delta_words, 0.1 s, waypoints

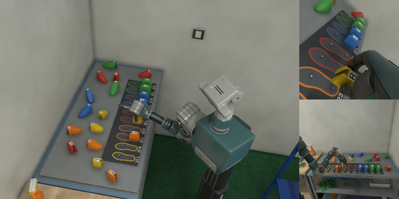R 10 1388 1310, 1 100 0, 18 0 98, 30, tips 16 24 124, 24 69 125, 6 68 125, -10 43 56, -22 42 51. Base. Camera 1519, 5 68 73, 100 -7 0

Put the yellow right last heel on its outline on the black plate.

R right 0 ccw 1 close 14t504534487i498481494m500484493r500500500l501499501 B552550500
